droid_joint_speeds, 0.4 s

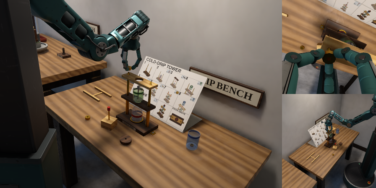R joints 40 39 74 39 -99 114, 515 -280 293, 0 0 -100, -80 -60 0, 21, tips 0 -19 151, 17 10 152, -16 10 152. Torso joints 784. Base. Camera -543 -306 687, 89 -4 -45, -1 -100 6

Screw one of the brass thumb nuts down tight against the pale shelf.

[0.00, 0.01, -0.09, 0.00, 0.04, -0.03, 0.95, 0.000, 0.000, 0.000, 0.000, 0.000, 0.000, 0.000, 0.000, 0.000, 0.000, 0.000, 0.000, 0.000]
